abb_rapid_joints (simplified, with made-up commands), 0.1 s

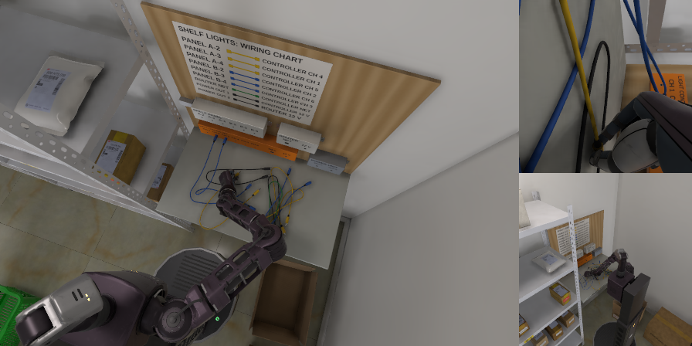R joints 81 36 -123 100 -7 -43 55, 571 -104 862, 64 -30 -71, 48 87 7, 2, tips 11 28 105, 13 49 106, 5 37 57, -8 34 50, -18 34 45. Torso joints 696. Base. Camera 250 -314 1977, 31 10 -94, 31 -95 1
MoveAbsJ [81.2,36.5,-123.4,100.4,-7.2,-43.1,55.0], v10, fine, tool0;
g_MoveTo 1.7;
Set_thumb [11.2,28.5,105.0];
Set_index [13.3,48.7,106.1];
Set_middle [5.2,36.8,56.8];
Set_ring [-8.0,34.4,50.3];
Set_little [-17.7,34.0,45.3];
Set_torso [695.7];
Set_base [0.0,0.0,0.0];

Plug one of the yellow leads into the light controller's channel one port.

MoveAbsJ [82.9,36.2,-124.0,102.3,-5.2,-43.6,53.5], v80, fine, tool0;
g_MoveTo 0.0;
Set_thumb [12.3,35.2,103.4];
Set_index [13.7,42.5,104.6];
Set_middle [5.1,36.8,57.0];
Set_ring [-8.2,33.7,50.8];
Set_little [-17.4,34.0,45.3];
Set_base [0.2,0.0,0.0];
